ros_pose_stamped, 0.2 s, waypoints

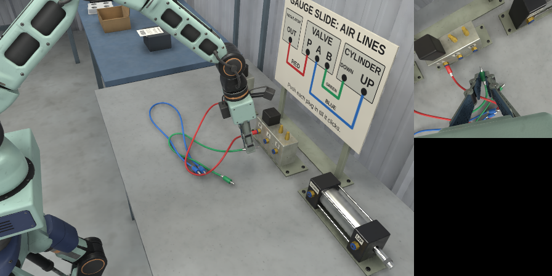R 649 6 100, 24 -4 -97, -19 -98 0, 13. Base. Camera 255 -661 760, 29 71 -64, 93 -37 0
pose: {position: {x: 0.6493, y: 0.0057, z: 0.0999}, orientation: {x: 0.988, y: -0.093, z: 0.124, w: 0.011}}
gripper: {position: 0.0128}
base: {forward: 0.0000, left: 0.0000, turn_left: 0.000}

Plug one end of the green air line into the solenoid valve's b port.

pose: {position: {x: 0.6651, y: 0.0047, z: 0.0869}, orientation: {x: 0.992, y: -0.023, z: 0.125, w: 0.002}}
gripper: {position: 0.0000}
base: {forward: -0.0001, left: 0.0000, turn_left: 0.000}
